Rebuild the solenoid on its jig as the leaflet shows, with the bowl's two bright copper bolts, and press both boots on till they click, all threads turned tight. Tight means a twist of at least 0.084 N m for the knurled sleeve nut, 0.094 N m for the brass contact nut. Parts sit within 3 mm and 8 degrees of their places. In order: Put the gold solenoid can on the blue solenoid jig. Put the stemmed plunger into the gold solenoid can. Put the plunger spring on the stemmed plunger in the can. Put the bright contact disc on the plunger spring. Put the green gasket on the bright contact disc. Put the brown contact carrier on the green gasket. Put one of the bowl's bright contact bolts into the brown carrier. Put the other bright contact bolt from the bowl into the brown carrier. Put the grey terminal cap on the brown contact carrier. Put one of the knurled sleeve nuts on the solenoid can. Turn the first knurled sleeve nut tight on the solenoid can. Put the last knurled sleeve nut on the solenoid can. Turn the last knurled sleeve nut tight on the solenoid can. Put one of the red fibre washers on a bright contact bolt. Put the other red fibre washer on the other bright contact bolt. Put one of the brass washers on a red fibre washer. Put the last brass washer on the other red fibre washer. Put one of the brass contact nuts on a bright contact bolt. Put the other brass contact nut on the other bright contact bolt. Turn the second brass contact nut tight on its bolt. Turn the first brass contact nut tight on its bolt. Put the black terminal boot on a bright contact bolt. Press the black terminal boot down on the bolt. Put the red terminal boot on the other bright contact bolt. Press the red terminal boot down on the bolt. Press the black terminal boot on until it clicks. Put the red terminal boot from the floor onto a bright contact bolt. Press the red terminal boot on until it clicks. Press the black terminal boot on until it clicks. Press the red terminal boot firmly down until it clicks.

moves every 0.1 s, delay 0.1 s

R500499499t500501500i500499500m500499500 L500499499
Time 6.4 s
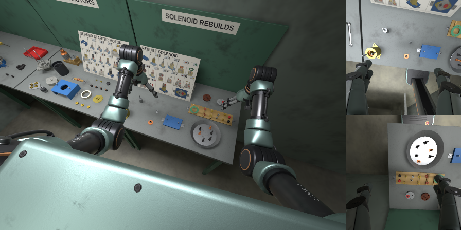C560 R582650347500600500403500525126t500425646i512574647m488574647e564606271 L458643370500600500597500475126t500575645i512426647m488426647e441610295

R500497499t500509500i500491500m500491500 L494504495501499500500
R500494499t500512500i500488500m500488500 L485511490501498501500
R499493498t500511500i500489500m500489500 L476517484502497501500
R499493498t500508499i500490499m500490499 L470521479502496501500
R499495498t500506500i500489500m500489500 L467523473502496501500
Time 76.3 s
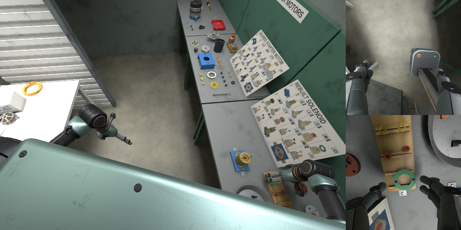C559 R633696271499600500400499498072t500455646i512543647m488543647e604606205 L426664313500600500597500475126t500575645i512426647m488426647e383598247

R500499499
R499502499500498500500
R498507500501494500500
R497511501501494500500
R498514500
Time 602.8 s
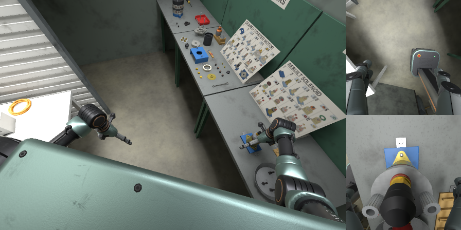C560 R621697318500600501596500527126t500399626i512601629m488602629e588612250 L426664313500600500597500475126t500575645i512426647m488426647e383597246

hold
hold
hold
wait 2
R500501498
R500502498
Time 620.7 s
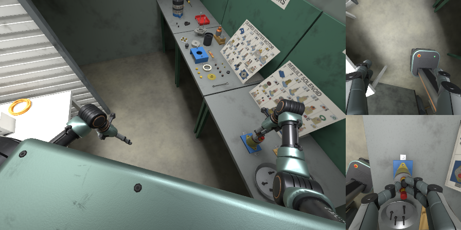C560 R617673326504600501594496534005t500488646i512510647m488510647e587611252 L426664313500600500597500475126t500575645i512426647m488426647e382597246

Rt500500499i500499499m500499499
Rt500500499
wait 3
R500498499
hold
R500497499
hold
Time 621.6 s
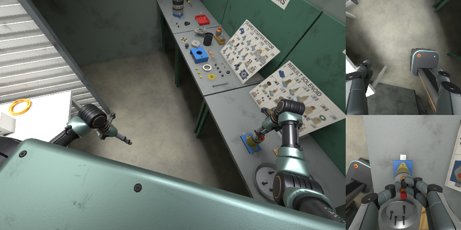C560 R617673326503600501594497534006t500488645i512510646m488510646e587611252 L426664313500600500597500475126t500575645i512426647m488426647e383597246

R500497499
hold
Rt500503500i500496500m500496500
hold
Rt500503501i500496501m500496501
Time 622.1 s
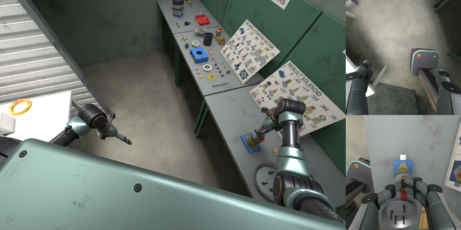C560 R617672326503600501594497534002t500489645i512508646m488509646e587611252 L426664313500600500597500475126t500575645i512426647m488426647e383597246

Rt500503501i500501500m500496500
Rt500504501
Rt500499500i500499499m500499499
Rt500497499i500501500m500502499
Rt500492499i500506500m500507499
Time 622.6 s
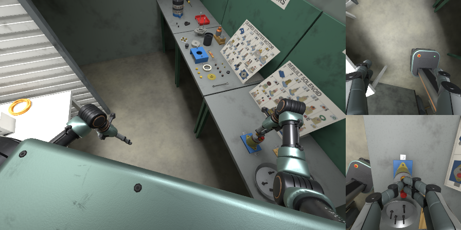C560 R617672326504600501594496534000t500492646i512508647m488507648e587611252 L426664313500600500597500475126t500575645i512426647m488426647e383597246

Rt500490500i500509500m500510500
Ri500509500m500509500
hold
hold
Ri500501500
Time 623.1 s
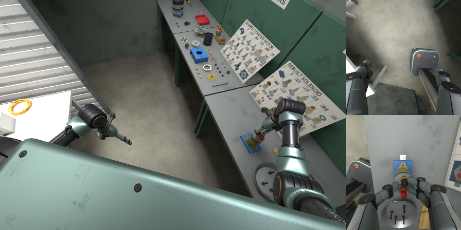C560 R617672326503600501594497534019t500481646i512518647m488517647e587611252 L426664313500600500597500475126t500575645i512426647m488426647e383597246

hold
hold
R500494497
R501490495
R503492488
R504497482
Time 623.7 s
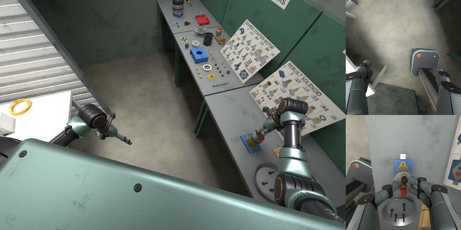C560 R618670325504600501594496534020t500481646i512518647m488518647e588612250 L426664313500600500597500475126t500575645i512426647m488426647e383597246

R504499482
R504499486
hold
hold
hold
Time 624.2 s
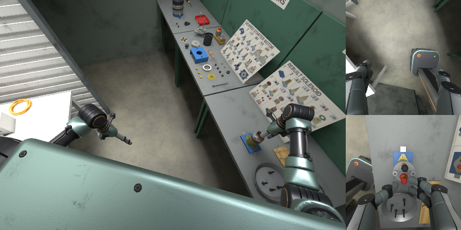C560 R619670319503600501594497534020t500481646i512518647m488518647e590613244 L426664313500600500597500475126t500575645i512426647m488426647e383597247

hold
R500499498
R500499498
hold
hold
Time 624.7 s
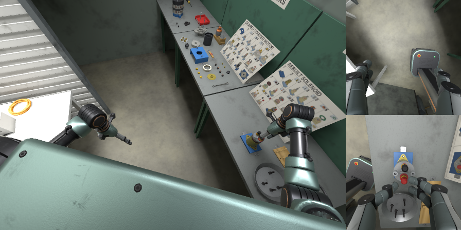C560 R619670319503600501594497534020t500481646i512518647m488518647e590613243 L426664313500600500597500475126t500575645i512426647m488426647e383597247

hold
R500502499
R500505499
R500507498501500501500
R500506498
R500505498
